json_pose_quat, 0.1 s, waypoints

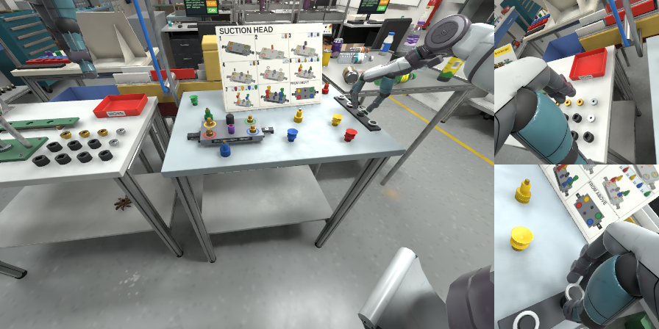R 469 -792 51, 0 0 -100, 98 19 0, 25, tips 21 34 153, 33 80 155, 9 79 154. L 768 -45 265, 0 0 -100, -100 0 0, 119, tips 22 14 152, 30 -130 154, 6 -130 154. Base. Camera 241 -51 374, 55 -44 -71, -62 -78 0
{"right": {"position": [0.469, -0.792, 0.051], "rotation": [0.001, 0.635, 0.772, -0.002], "gripper": 0.025, "thumb": [0.021, 0.034, 0.153], "index": [0.033, 0.080, 0.155], "middle": [0.009, 0.079, 0.154]}, "left": {"position": [0.768, -0.045, 0.265], "rotation": [0.000, -0.707, 0.707, 0.000], "gripper": 0.119, "thumb": [0.022, 0.014, 0.152], "index": [0.030, -0.130, 0.154], "middle": [0.006, -0.130, 0.154]}, "base": [0.000, 0.000, 0.000]}

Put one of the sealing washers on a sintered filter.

{"right": {"position": [0.517, -0.715, 0.071], "rotation": [0.000, 0.639, 0.770, 0.000], "gripper": 0.011, "thumb": [0.022, 0.038, 0.153], "index": [0.033, 0.077, 0.154], "middle": [0.009, 0.078, 0.154]}}
